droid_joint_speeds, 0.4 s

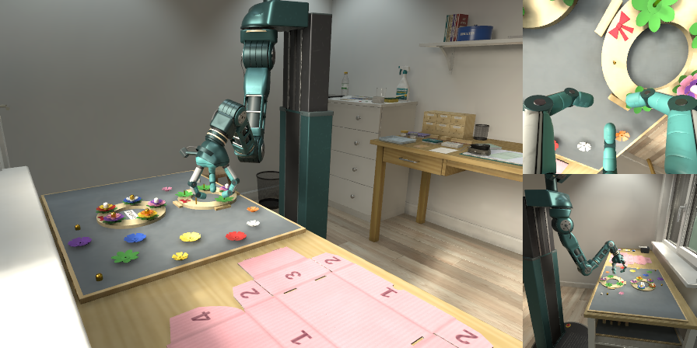R joints -53 18 115 -24 -99 -153, 360 301 58, 0 -1 -100, -96 -27 0, 52, tips 0 -34 139, 29 17 139, -29 17 139. Torso joints 617. Base. Camera 660 1282 416, -40 -87 -28, -91 42 0

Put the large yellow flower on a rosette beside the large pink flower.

[0.05, 0.52, -0.94, 0.25, 0.49, -0.16, 0.65, 0.000, 0.000, 0.000, 0.000, 0.000, 0.000, 0.000, 0.000, 0.000, 0.000, 0.000, 0.000, 0.000]
